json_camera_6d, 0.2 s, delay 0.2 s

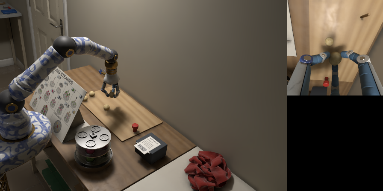R -187 -8 1621, -5 82 57, 94 -16 31, 31, tips 0 -23 146, 22 12 146, -20 12 147. Base. Camera 1861, 9 -84 -53
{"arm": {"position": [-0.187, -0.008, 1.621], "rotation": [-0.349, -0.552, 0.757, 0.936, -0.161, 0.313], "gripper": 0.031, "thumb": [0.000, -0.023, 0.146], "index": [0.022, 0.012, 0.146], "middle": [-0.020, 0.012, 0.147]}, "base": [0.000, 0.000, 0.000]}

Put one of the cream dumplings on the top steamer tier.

{"arm": {"position": [-0.165, 0.012, 1.526], "rotation": [-0.348, -0.548, 0.760, 0.936, -0.156, 0.316], "gripper": 0.017, "thumb": [0.000, -0.019, 0.144], "index": [0.016, 0.009, 0.144], "middle": [-0.014, 0.008, 0.144]}, "base": [0.000, 0.000, 0.000]}
